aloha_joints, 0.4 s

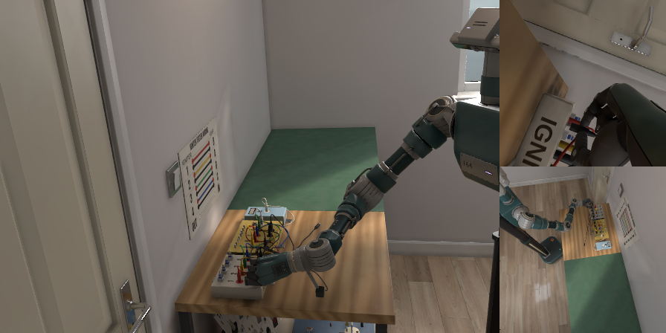R joints 42 19 -58 68 -32 -65 14, 712 -188 63, 39 -85 -36, 91 41 2, 2, tips 18 34 106, 19 57 108, 7 45 63, -11 43 56, -22 42 51. Torso joints 795. Base. Camera 1066 1002 851, -29 -89 -34, -94 33 -8
[0.731, 0.326, -1.011, 1.193, -0.552, -1.138, 0.247, 0.02, 0.018, 0.034, 0.106, 0.019, 0.057, 0.108, 0.007, 0.045, 0.063, -0.011, 0.043, 0.056, -0.022, 0.042, 0.051, 0.795, 0.000, 0.000, 0.000]

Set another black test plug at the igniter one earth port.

[0.737, 0.344, -0.997, 1.244, -0.525, -1.160, 0.206, 0.05, 0.017, 0.032, 0.105, 0.019, 0.060, 0.108, 0.007, 0.045, 0.063, -0.011, 0.042, 0.057, -0.022, 0.042, 0.052, 0.795, 0.000, 0.000, 0.000]
